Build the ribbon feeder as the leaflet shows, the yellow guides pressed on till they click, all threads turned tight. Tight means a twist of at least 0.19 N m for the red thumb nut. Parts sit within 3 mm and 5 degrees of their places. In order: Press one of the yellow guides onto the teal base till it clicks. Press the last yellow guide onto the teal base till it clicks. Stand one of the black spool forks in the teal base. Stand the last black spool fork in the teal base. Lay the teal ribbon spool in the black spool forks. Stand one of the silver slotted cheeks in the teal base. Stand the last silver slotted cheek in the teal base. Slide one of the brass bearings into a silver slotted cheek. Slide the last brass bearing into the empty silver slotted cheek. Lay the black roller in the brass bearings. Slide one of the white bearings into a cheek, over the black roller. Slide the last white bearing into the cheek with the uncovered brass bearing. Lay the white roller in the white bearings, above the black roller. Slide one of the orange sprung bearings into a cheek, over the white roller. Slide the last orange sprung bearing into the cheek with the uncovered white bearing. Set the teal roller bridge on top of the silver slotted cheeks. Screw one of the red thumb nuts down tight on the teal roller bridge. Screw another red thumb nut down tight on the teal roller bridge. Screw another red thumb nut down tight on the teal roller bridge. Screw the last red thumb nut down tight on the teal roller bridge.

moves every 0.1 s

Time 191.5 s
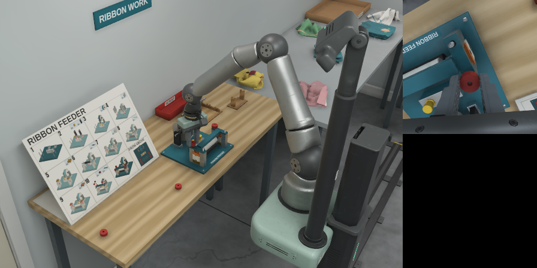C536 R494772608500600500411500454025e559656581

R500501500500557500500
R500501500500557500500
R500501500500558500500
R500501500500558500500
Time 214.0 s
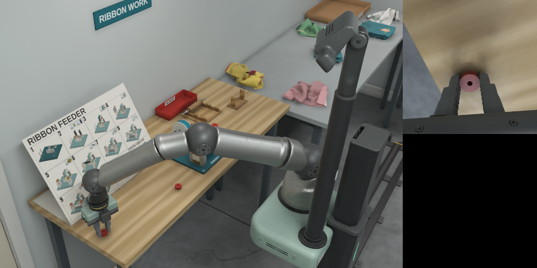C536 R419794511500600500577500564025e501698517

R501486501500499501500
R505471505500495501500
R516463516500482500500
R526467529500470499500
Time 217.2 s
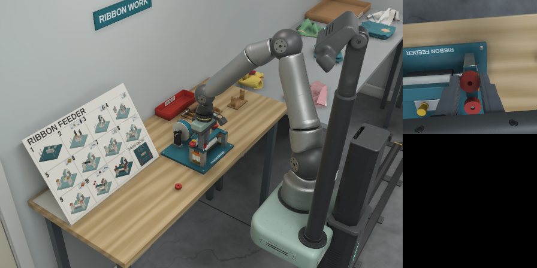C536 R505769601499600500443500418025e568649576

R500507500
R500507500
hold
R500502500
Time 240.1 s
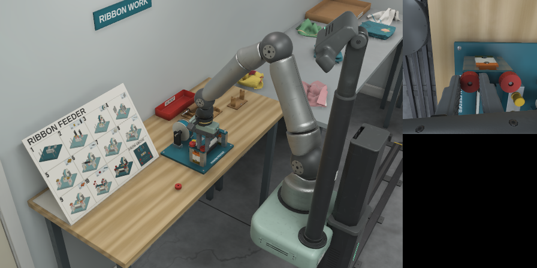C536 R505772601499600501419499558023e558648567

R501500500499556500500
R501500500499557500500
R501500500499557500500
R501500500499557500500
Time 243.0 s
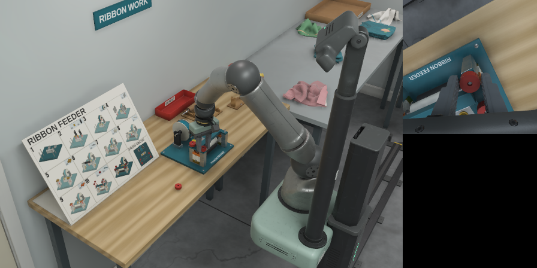C536 R505772601499600501415499447034e531656535

hold
hold
hold
hold
R500487499500497500500
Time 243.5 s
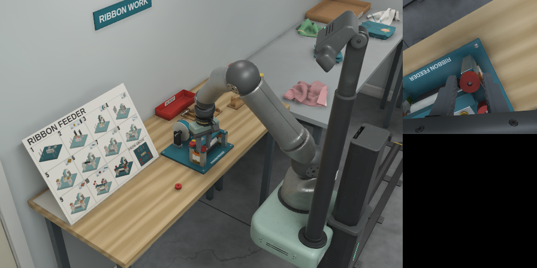C536 R505772600499600501416499446032e530656535

R498474497500492500500
R495476492500478500500
R491486488500463499500
R489496486500457499500
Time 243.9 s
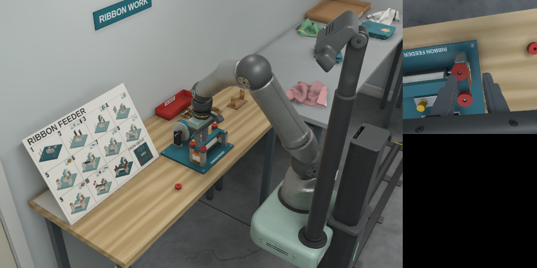C536 R502763597499600500445500417032e538651533

R489504486500457500503
R489508486500457500500
R489509485500456500500
R489509485500456500500
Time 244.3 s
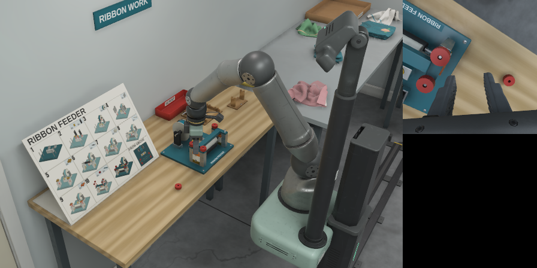C536 R497766590499600500509500400035e540650536

R489510485500456500500
R488510486500456500500
R489509486500456500500
R489509485500456500500
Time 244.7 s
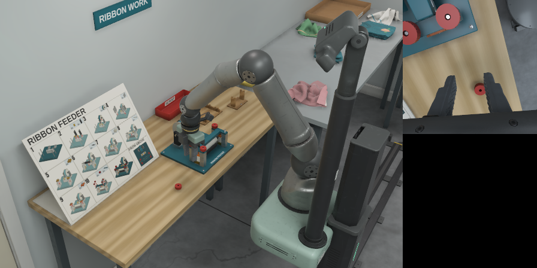C536 R491771584500600500570500429035e540650538

R489510485500456500503
R489510486500456500500
R489509486500457500500
R490510485500456500500
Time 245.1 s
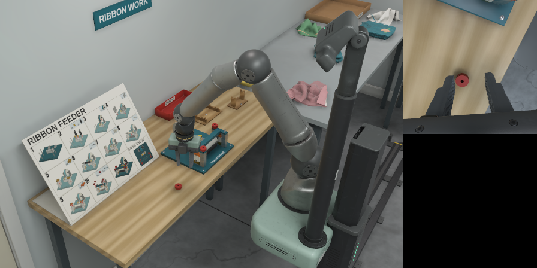C536 R486775577500600500599500489038e539651541

R489511485500456500500
R489515486500457500500
R490521486500458500500
R492527489500467500500
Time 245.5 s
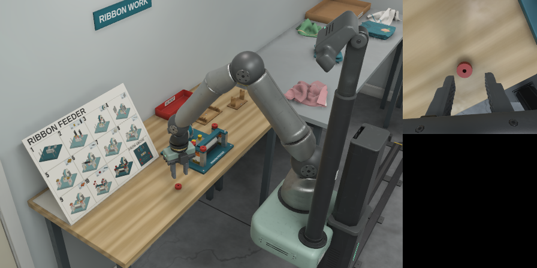C536 R482783571500600500586500552038e535654545

R494529493500479500500
R497518497500489500500
R500505499
hold
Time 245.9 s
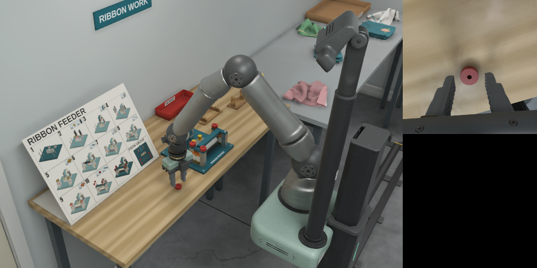C536 R481790570500600500577500564038e530658548

hold
R500509500
R500516499500500500493
R499512500
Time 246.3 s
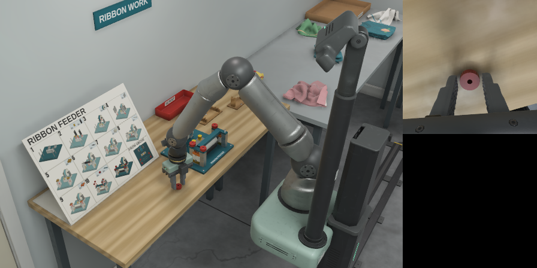C536 R480794570500600500577500563031e528660548

R500504500
hold
R500500500
R500500500500500500488
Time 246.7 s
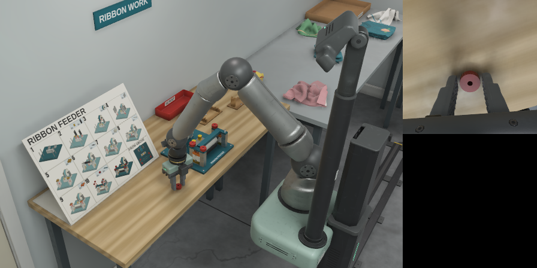C536 R480794570500600500577500563025e527661548

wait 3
R500500500500500500494
hold
hold
R500485500
R500469500
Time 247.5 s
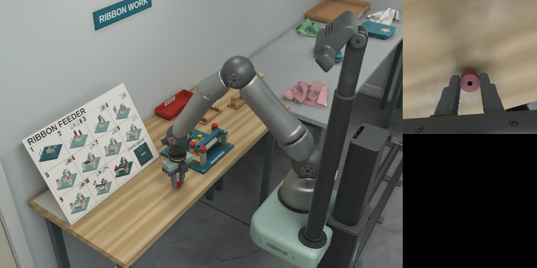C536 R480790570500600500577500563025e529659548

R501453501500499500500
R502445504500495500500
R509447513500483500500
R516456522500471499500
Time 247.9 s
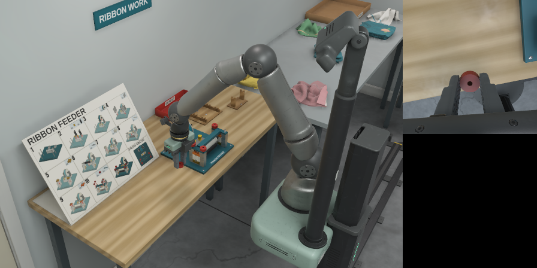C536 R483767574499600501564500577025e543649546

R520472528500462499500
R521486530500458500500
R522496532500457500500
R523499532500457499500
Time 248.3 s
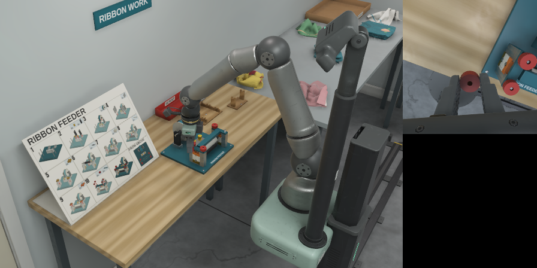C536 R494761587500600500505500600025e554645552

R522500531500457499500e510500512
R521500531500457500500e510500512
R522500531500457500500
R523500531500457500500
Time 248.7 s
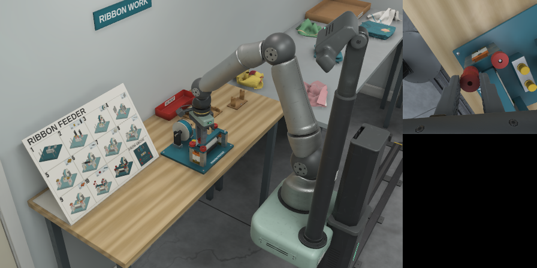C536 R504761601500600500443500582025e559645558

R522501531500457500500
R522500531501457500500
R522500531501457500500
R522500531500457500500
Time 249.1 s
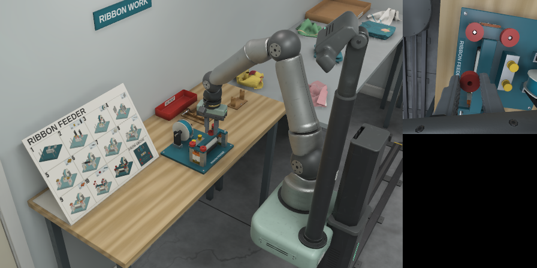C536 R514761614500600500404500529025e564646565

R522500532500457500500
R522500531500457500500
R522500531500457500500
R521502530500459500500
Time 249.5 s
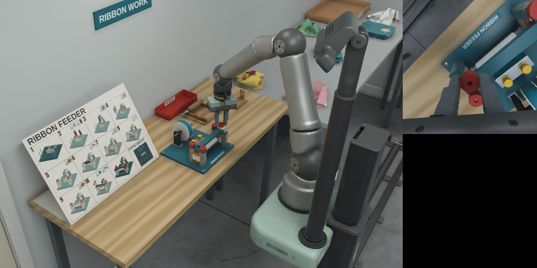C536 R524761628500600500406500465025e570647573

R516511521500469500500
R509519512500481500500e508509521
R503514506501492500500
R501505502501498501500
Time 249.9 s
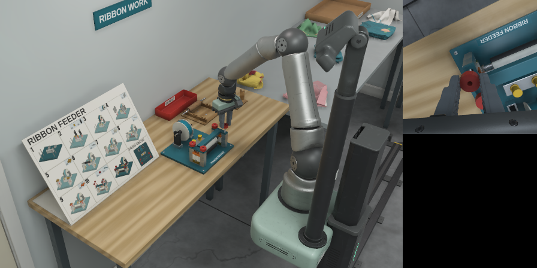C536 R528767633500600500418500443025e574651580

hold
hold
R500502500499500500500
R500504500e503504506
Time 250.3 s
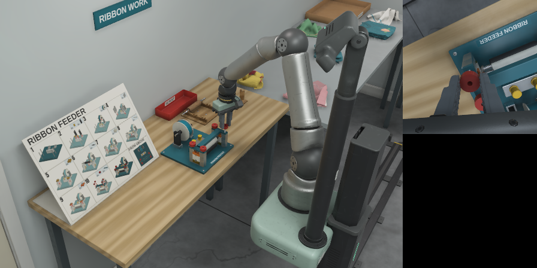C536 R528768633499600500418499442025e574651581

R500506501e505504508
R501507500e503504507
R500508499e502504507
R500508500e502504507
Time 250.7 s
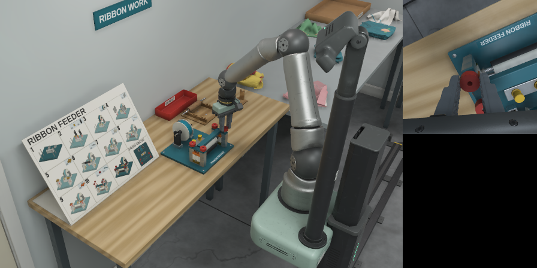C536 R528770633499600500418499442025e576653584

R500504500
hold
hold
R500502500500525500500
R500502500499550500500
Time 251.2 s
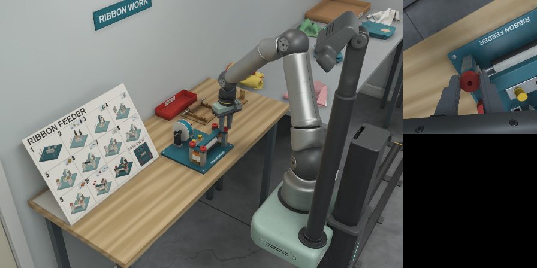C536 R528771633499600500410499456025e575653584

R500502500499557499500
R500502500500558499500
R500502500500559499500
R500502500500559500500
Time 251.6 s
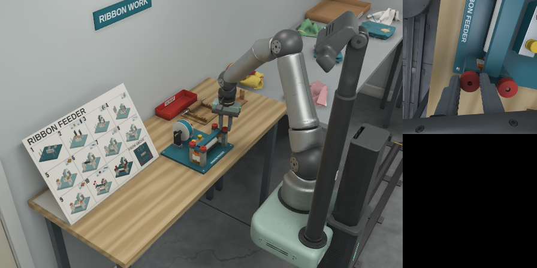C536 R528771633499600499409500541025e569652580

R500502500500558500500
R500502500499558499500
R500502500499558499500
R500502500499558499500
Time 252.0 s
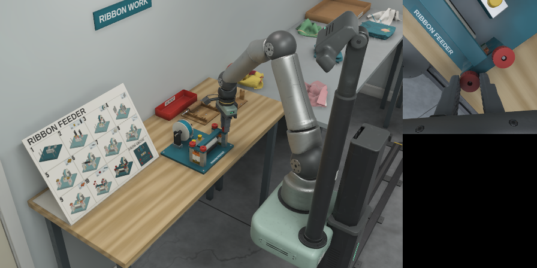C536 R528771633499600499474501597025e563651577

R500502500500559500500
R500502500500559500500
R500502500499559499500
R500502500499558499500
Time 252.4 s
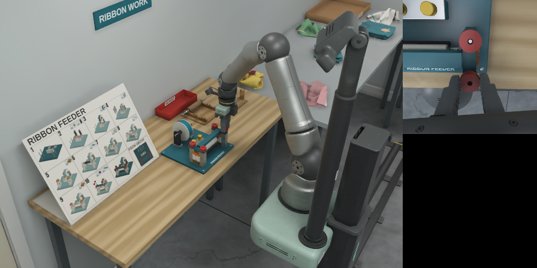C536 R528771633500600499559501580025e557652573

R500502500500558500500
R500502500500558500500
R500502500499559499500
R500502500499559499500e481505490
